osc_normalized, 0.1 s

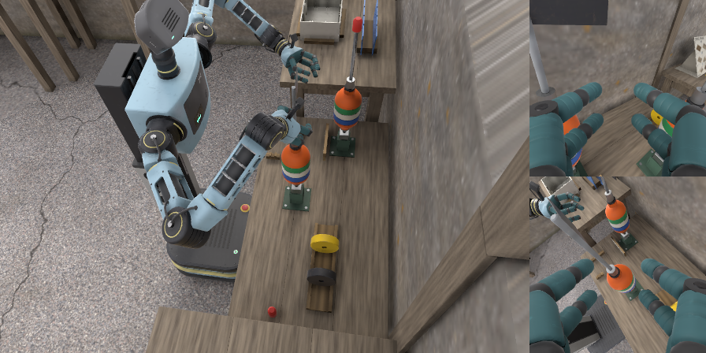R 445 -128 1228, 22 70 -68, 81 -52 -27, 46, tips 19 -31 131, 19 31 131, -19 31 131, -19 -31 131. L 450 253 1062, 74 -65 -18, -64 -76 11, 30, tips 19 23 131, 19 -23 131, -19 -23 131, -19 23 131. Base. Camera 556 -884 2125, -16 53 -83, 98 16 -8

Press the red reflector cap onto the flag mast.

[0.008, -0.117, -0.095, 0.014, 0.006, -0.009, 0.17, 0.000, 0.000, 0.000, 0.000, 0.000, 0.000, 0.000, 0.000, 0.000, 0.000, 0.000, 0.000, 0.000, 0.000, 0.000, 0.000, 0.000, 0.000, 0.45, 0.000, 0.000, 0.000, 0.000, 0.000, 0.000, 0.000, 0.000, 0.000, 0.000, 0.000, 0.000, 0.000, 0.000, 0.000]
